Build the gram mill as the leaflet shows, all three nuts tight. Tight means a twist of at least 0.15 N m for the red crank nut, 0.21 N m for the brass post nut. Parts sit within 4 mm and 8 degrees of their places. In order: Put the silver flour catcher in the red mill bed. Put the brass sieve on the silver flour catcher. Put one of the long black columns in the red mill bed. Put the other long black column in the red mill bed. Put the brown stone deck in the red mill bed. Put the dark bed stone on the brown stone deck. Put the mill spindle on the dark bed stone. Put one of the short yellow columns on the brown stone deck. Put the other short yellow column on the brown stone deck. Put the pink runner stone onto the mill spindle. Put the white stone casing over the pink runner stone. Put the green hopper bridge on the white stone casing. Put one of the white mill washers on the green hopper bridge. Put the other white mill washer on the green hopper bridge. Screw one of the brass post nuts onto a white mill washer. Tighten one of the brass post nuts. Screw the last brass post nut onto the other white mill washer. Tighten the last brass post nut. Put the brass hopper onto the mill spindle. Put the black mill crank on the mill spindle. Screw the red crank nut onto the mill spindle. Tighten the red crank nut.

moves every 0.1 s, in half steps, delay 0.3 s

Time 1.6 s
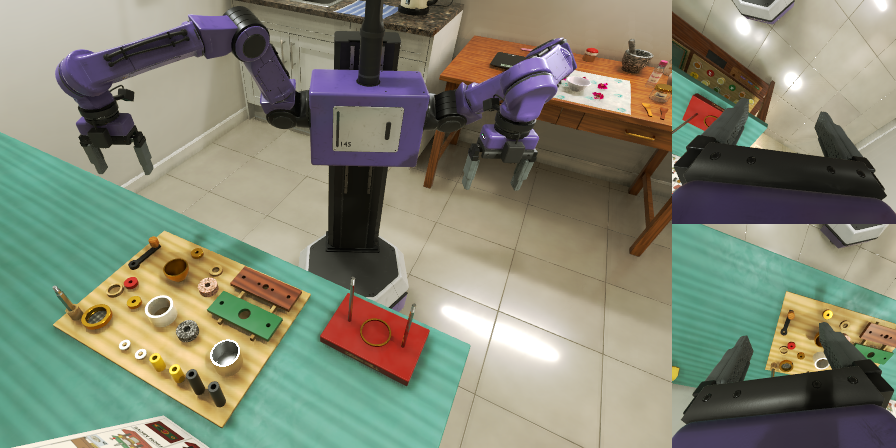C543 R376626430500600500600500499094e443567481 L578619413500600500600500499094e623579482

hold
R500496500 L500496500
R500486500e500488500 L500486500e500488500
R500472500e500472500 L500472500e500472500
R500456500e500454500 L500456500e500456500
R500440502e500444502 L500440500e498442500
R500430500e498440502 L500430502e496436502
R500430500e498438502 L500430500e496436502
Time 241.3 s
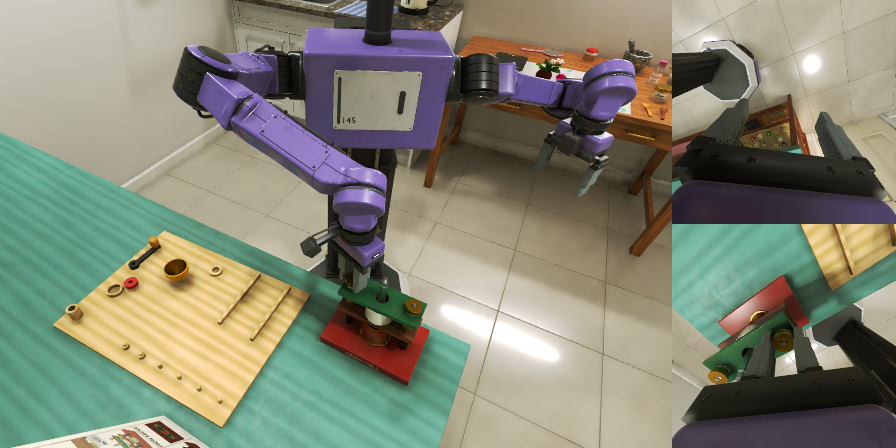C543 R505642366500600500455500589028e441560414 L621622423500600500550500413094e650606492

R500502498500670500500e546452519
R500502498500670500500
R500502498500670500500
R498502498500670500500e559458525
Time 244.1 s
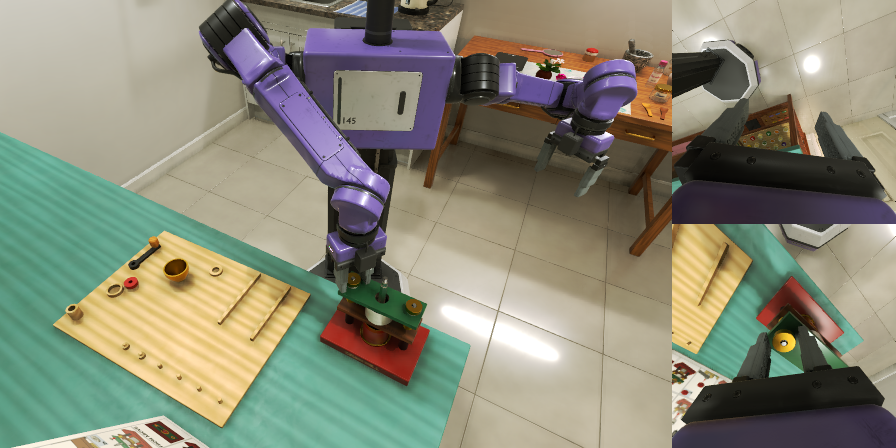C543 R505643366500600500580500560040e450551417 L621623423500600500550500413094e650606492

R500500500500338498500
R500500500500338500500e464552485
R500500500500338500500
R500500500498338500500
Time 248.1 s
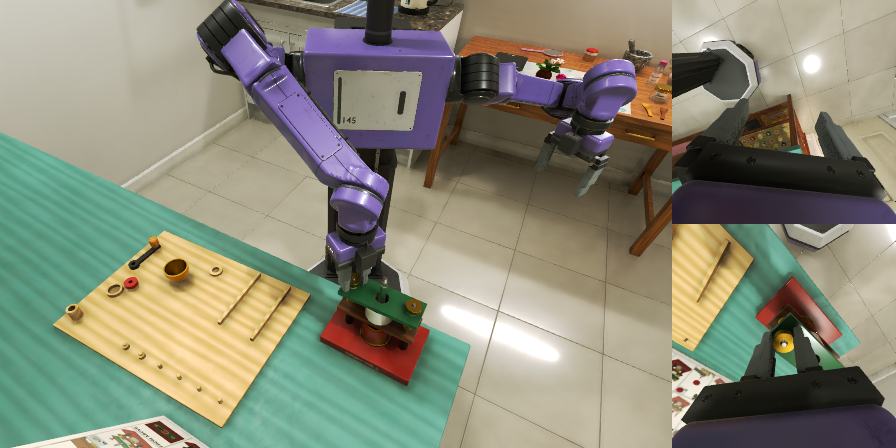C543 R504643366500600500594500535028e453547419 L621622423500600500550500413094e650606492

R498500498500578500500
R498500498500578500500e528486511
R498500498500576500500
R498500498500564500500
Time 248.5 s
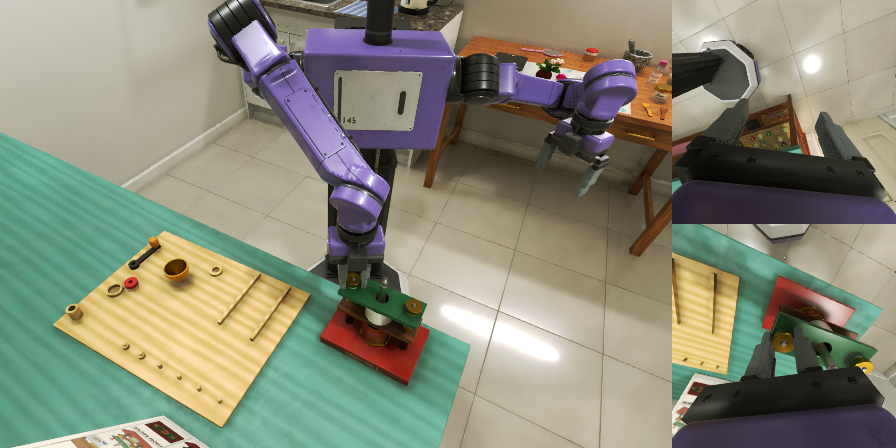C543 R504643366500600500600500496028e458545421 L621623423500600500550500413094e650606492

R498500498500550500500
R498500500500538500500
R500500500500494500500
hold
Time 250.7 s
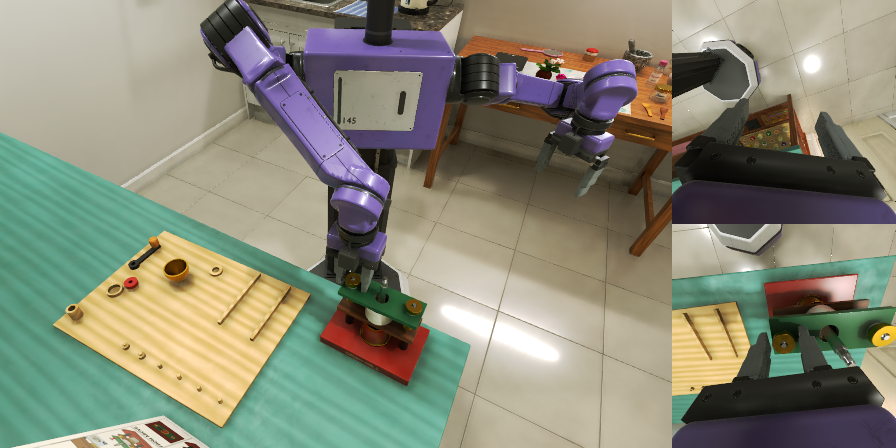C543 R505643366500600501592500460040e448552417 L621623423500600500550500413094e650606492

Re445612475
Re454618481
Re466618485
Re478596490
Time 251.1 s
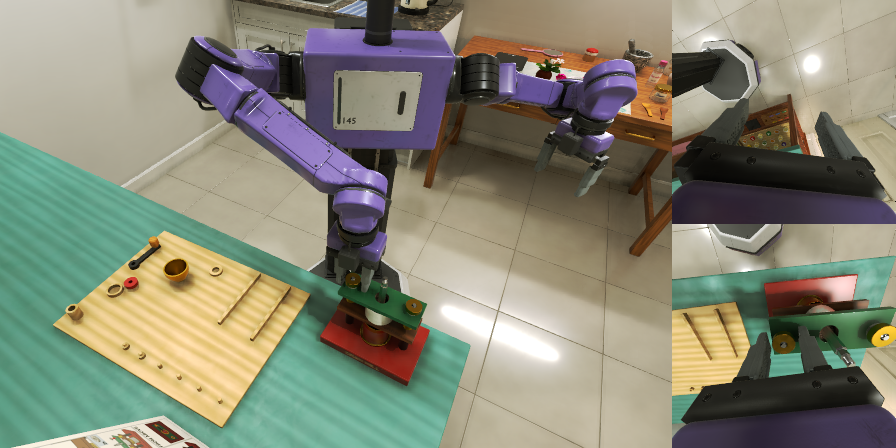C543 R505643366500600500592500460040e438566412 L621623423500600500550500413094e650606492

R498500498
R498500498
hold
hold
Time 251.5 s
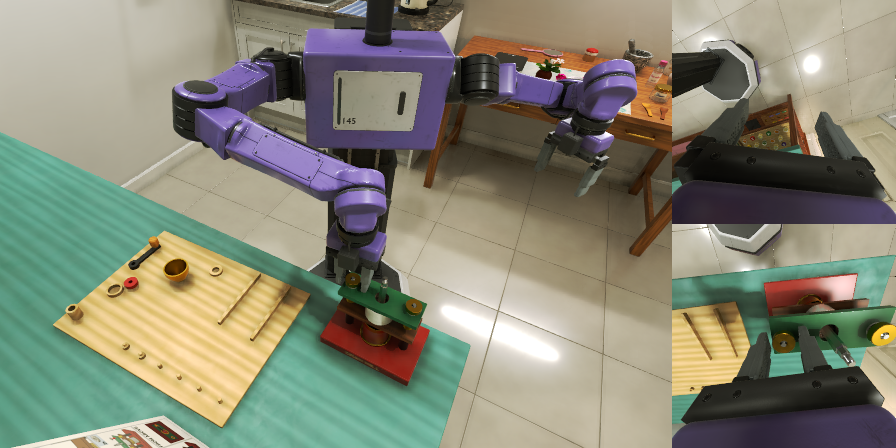C543 R505643366500600500592500460040e433582410 L621622423500600500550500413094e650606492

hold
R500498500
R500488500
R500476500
R500456502e500480502
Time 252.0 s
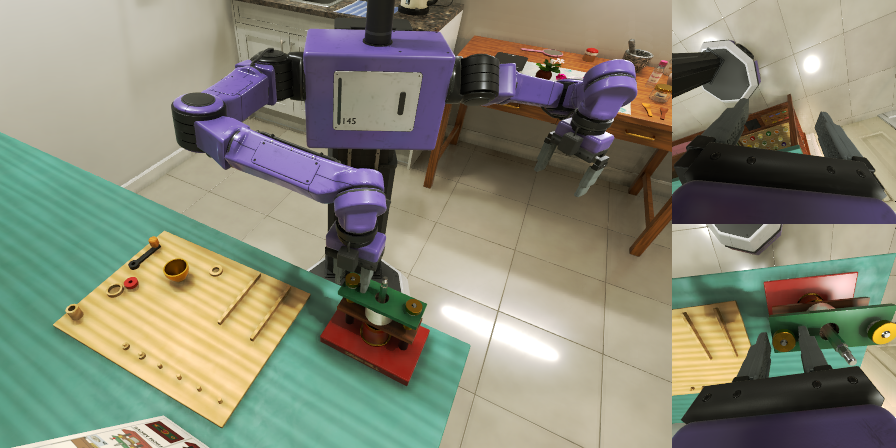C543 R504643365500600500592500460040e433583410 L621623423500600500550500413094e650606492

R494442502e496474504
R468436511504494498500e474474513
R436440517508488496500e447478525
R409462526514484496500e427494534
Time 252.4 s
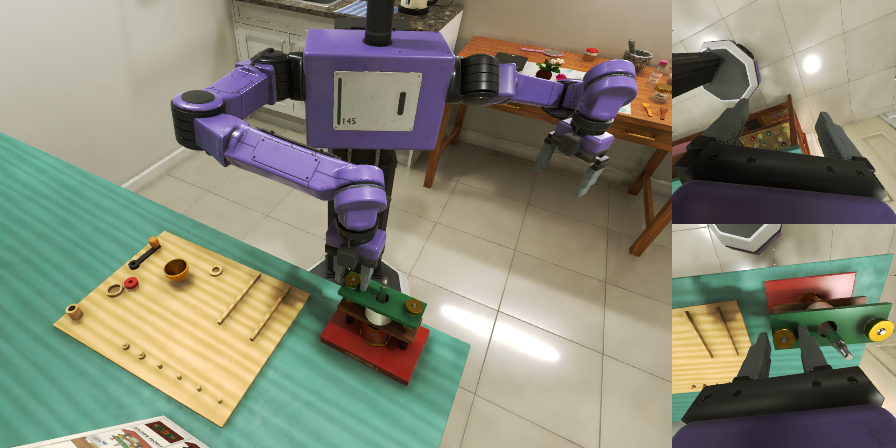C543 R504639365500600500592500460040e433580411 L621623423500600500550500413094e650606492

R393486530516482494538e417510540
R389510532516480496500e417518544
R391524532516480496500e421522546
R397530532516482496500e431526544
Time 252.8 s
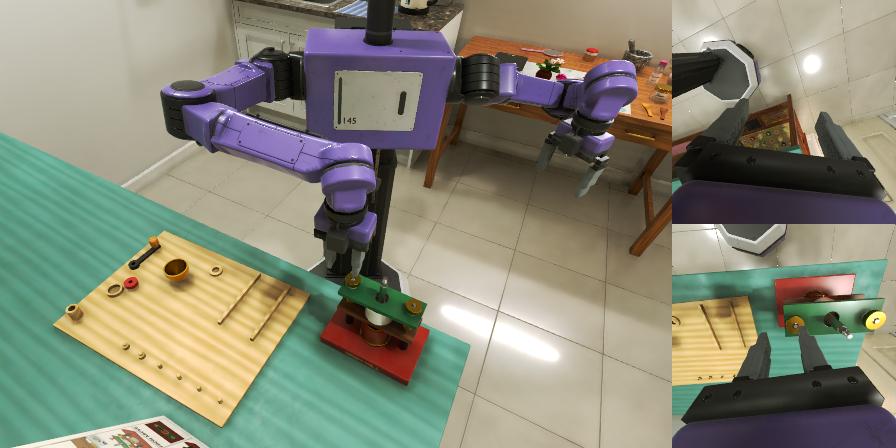C543 R498631367502600503593499464040e427578413 L621623423500600500550500413094e650606492

R401532530516482498500e437528543
R405534528516484498500
R407534528514484498500
R409534528514484498500
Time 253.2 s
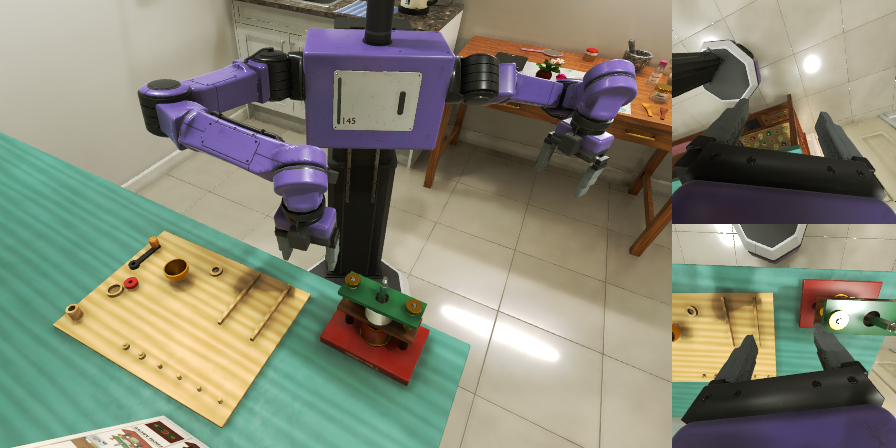C543 R480634372504599511597499474078e413582421 L621623423500600500550500413094e650606492

R409534528514484498500
R411534528514484498500e459520543
R411534526514484498500e465524537
R411534526514484500500
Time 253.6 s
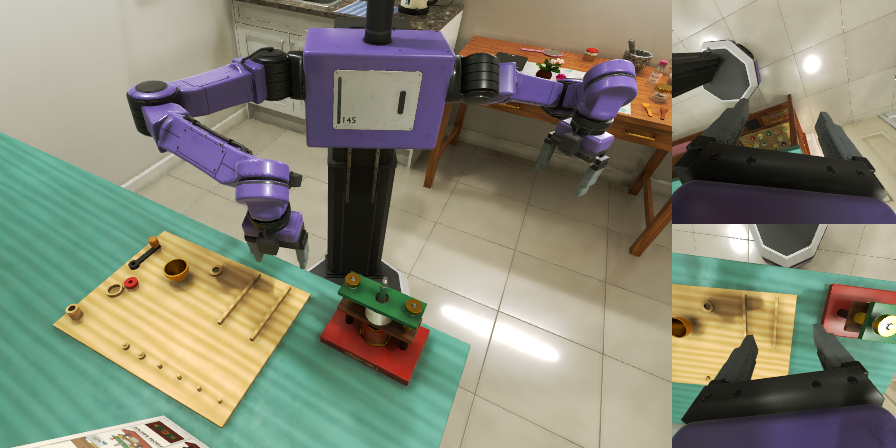C543 R466639376504598519598499482078e405585428 L621623423500600500550500413094e650606492

R411534526514484500500
R411534526514484500500
R411534526514484500500
R409534526514484500500
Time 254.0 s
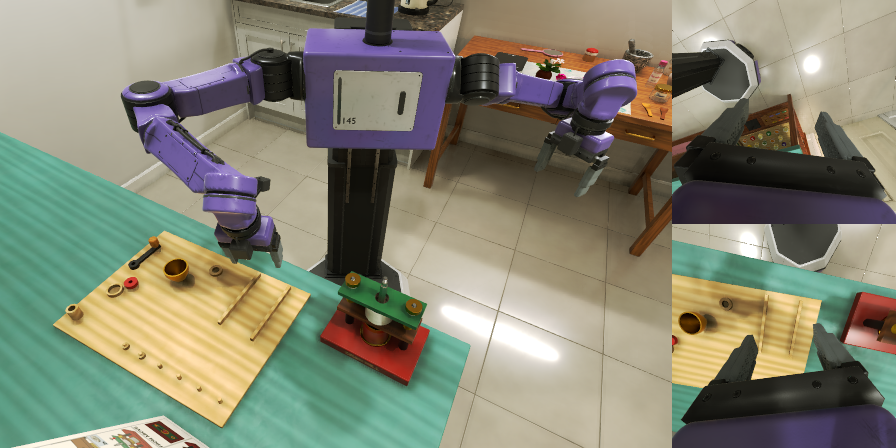C543 R455643380504597525599499489078e401588432 L621622423500600500550500413094e650606492

R409534526514484502500
R409534526512484502500e481516532
R409532526512484502500
R409532526512484502500
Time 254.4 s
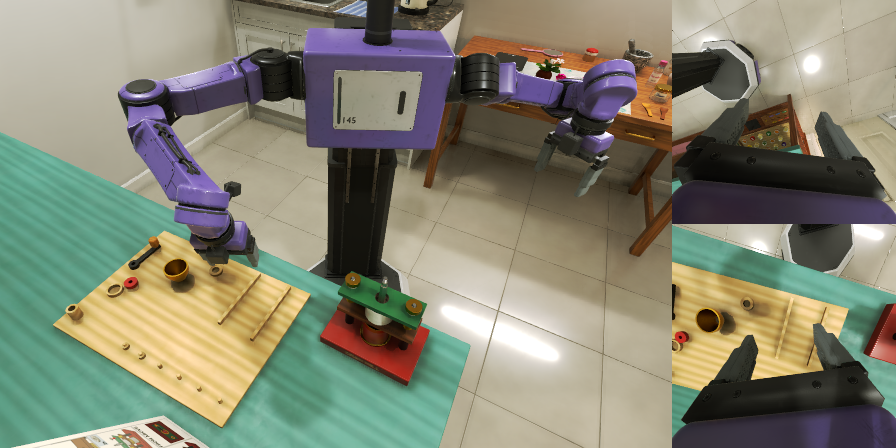C543 R440649384502594533600499499078e396589439 L621623423500600500550500413094e650606492

R409532526514484502500
R411532526514484502500
R409534526514484502500
R409534526512486502500
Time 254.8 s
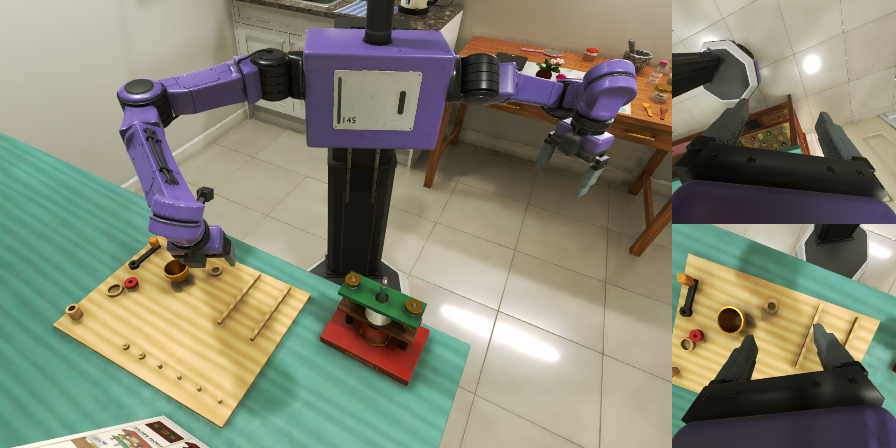C543 R426654388498592539600499507078e394591443 L621622423500600500550500413094e650606492

R409532526512486504500
R417528524512486504500e492512518
R428526522510488504500e494512514
R450518515508490502500e496510510
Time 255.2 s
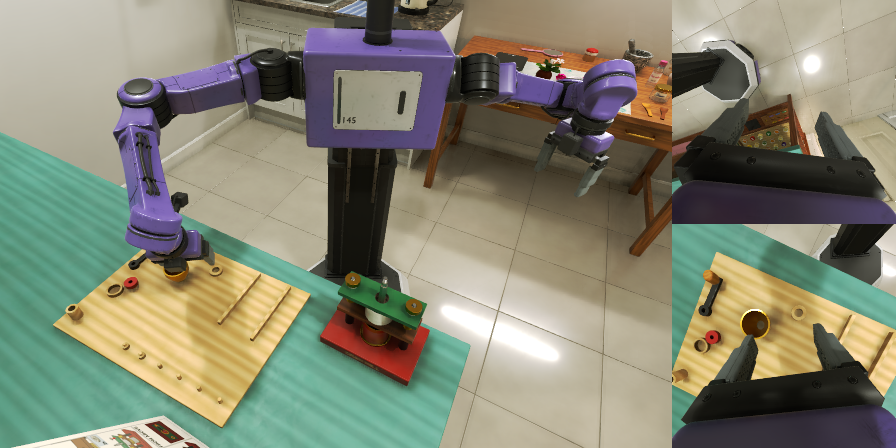C543 R413659392494589545599499514078e392592446 L621623423500600500550500413094e650606492

R470510507e498506506
hold
hold
hold
